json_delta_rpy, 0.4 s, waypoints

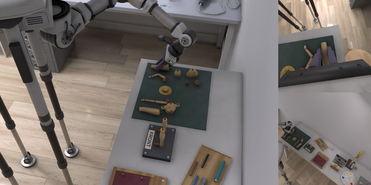R 663 24 21, -53 20 -82, 35 94 1, 20. Base. Camera 342 -1086 1098, 14 66 -74, 98 -21 -1

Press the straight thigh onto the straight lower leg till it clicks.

{"arm": {"position": {"x": -1.6, "y": -4.9, "z": 17.5}, "grip": 0.00}, "base": {"forward": -0.1, "left": -0.1, "turn_left": 0.0}}
